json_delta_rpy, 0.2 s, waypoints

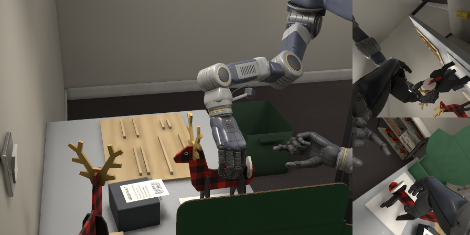R 606 160 978, 10 -2 -99, 3 100 -2, 34, tips 15 22 125, 21 71 125, 4 71 125, -13 71 121, -28 73 110. L 456 193 993, 97 -23 1, 23 97 -3, 43, tips 15 -7 124, 15 -86 125, 6 -43 74, -10 -40 66, -21 -39 59. Base. Camera 1207 1021 1662, -41 -79 -46, -89 45 1

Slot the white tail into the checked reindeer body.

{"right": {"position": {"x": -0.1, "y": -3.6, "z": 28.2}, "rotation": {"roll": 0.0, "pitch": 0.1, "yaw": 0.0}, "thumb": {"thumb_x": 0.0, "thumb_y": -0.5, "thumb_z": 0.0}, "index": {"index_x": 0.0, "index_y": -0.6, "index_z": -0.1}, "middle": {"middle_x": 0.0, "middle_y": 0.4, "middle_z": 0.0}, "ring": {"ring_x": -0.1, "ring_y": 0.6, "ring_z": 0.1}, "little": {"little_x": 0.3, "little_y": 0.9, "little_z": 0.0}}, "left": {"position": {"x": -8.4, "y": 2.6, "z": 3.3}, "grip": 0.45, "thumb": {"thumb_x": -0.5, "thumb_y": 0.7, "thumb_z": 0.0}, "index": {"index_x": 0.0, "index_y": -0.2, "index_z": 0.0}, "middle": {"middle_x": 0.0, "middle_y": 0.0, "middle_z": 0.1}, "ring": {"ring_x": -0.1, "ring_y": 0.1, "ring_z": 0.0}, "little": {"little_x": 0.4, "little_y": -0.1, "little_z": 0.1}}}
